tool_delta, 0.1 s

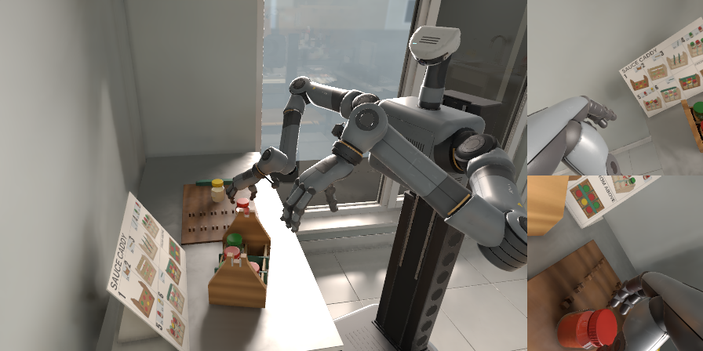R -67 697 1187, -7 93 36, -98 0 -18, 57, tips 17 10 124, 27 83 125, 6 83 125, -13 40 67. L 113 413 647, 0 100 0, 90 0 43, 96, tips 17 13 122, 29 -106 123, 6 -107 125, -18 -107 121. Camera 811, 1 45 89, 100 -2 0

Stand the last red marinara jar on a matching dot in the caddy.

R504500510500500500501t500500500i500500500m500500500r500500500 L500500500
